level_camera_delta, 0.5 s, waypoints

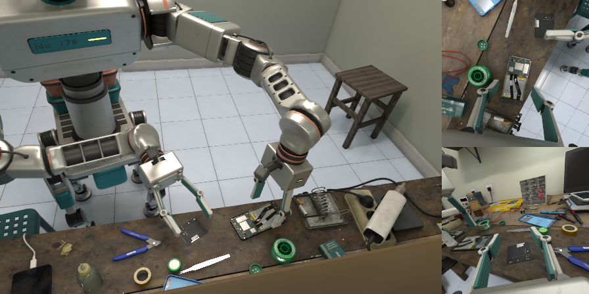R -27 634 403, 58 24 -78, -80 0 -60, 76. L 159 628 444, -12 99 -6, -46 0 89, 82. Camera 685, 5 69 72, 100 -7 0

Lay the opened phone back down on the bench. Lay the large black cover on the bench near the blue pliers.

R491448511512500510500 L522442511492500514500
